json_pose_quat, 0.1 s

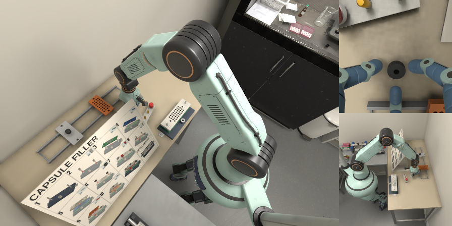R 350 -367 33, 0 0 -100, 97 25 0, 41, tips 0 -29 147, 24 14 146, -25 15 146. Base. Camera 335 93 812, -19 -45 -87, -98 17 13
{"arm": {"position": [0.350, -0.367, 0.033], "rotation": [0.001, 0.614, 0.789, 0.002], "gripper": 0.041, "thumb": [0.000, -0.029, 0.147], "index": [0.024, 0.014, 0.146], "middle": [-0.025, 0.015, 0.146]}, "base": [0.000, 0.000, 0.000]}

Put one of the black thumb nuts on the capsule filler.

{"arm": {"position": [0.351, -0.367, 0.020], "middle": [-0.025, 0.014, 0.146]}}
